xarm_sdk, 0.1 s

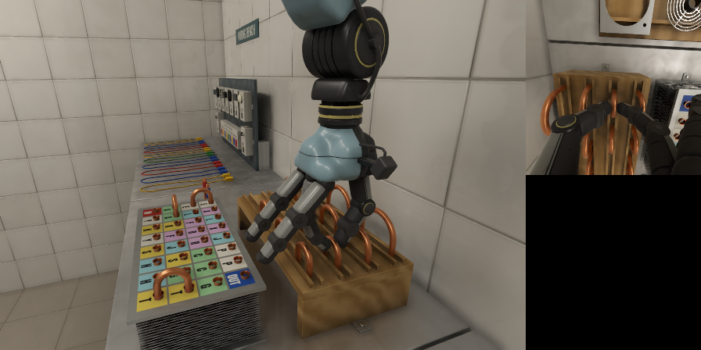R 751 -271 136, 0 -1 -100, -100 0 0, 7, tips 0 -15 177, 30 124 157, 0 15 179, -30 124 157. Camera 512 -628 382, 31 89 -32, 94 -33 -2
arm.set_servo_cartesian([750.6, -270.9, 135.7, -179.9, -0.7, -90.1])
arm.set_gripper_position(37)
arm.move_thumb(0.0, -15.2, 176.8)
arm.move_index(30.3, 124.4, 157.3)
arm.move_middle(0.0, 14.7, 178.9)
arm.move_ring(-30.3, 124.4, 157.3)

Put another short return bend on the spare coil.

arm.set_servo_cartesian([750.7, -271.1, 136.5, -180.0, -0.7, -90.1])
arm.set_gripper_position(0)
arm.move_thumb(0.0, -13.1, 175.5)
arm.move_index(30.3, 122.4, 159.3)
arm.move_middle(0.0, 10.6, 176.9)
arm.move_ring(-30.3, 122.4, 159.3)
